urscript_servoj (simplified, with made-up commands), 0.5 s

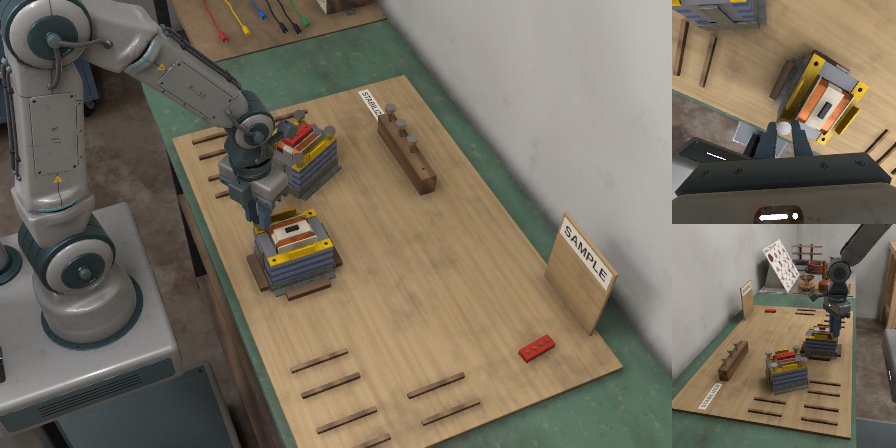R joints -13 5 -7 139 1 36 154, 366 36 118, 0 0 -100, 53 -85 0, 20. Torso joints 457. Base. Camera 143 -849 1138, 25 61 -76, 92 -39 -1
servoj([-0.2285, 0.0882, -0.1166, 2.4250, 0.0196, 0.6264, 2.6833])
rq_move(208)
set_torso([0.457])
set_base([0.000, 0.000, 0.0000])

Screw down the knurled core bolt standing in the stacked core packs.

servoj([-0.2274, 0.0861, -0.1154, 2.4243, 0.0194, 0.6285, 2.6757])
rq_move(173)
set_base([0.000, 0.000, 0.0001])
